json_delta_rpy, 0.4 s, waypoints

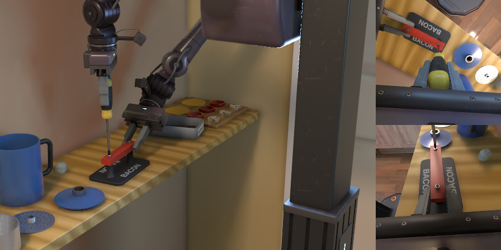R 432 -60 902, -9 83 -56, 99 11 0, 25. L 421 51 1063, 0 -1 -100, -48 88 -1, 28. Base. Camera -477 1169 1500, 48 -81 -33, -86 -52 1

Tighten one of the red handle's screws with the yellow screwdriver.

{"right": {"position": {"x": 0.2, "y": 0.3, "z": 0.1}, "grip": 0.00}, "left": {"position": {"x": 0.2, "y": -0.6, "z": 7.3}, "rotation": {"roll": 0.7, "pitch": -0.1, "yaw": 0.0}, "grip": 0.00}, "base": {"forward": 0.1, "left": 0.0, "turn_left": 0.0}}
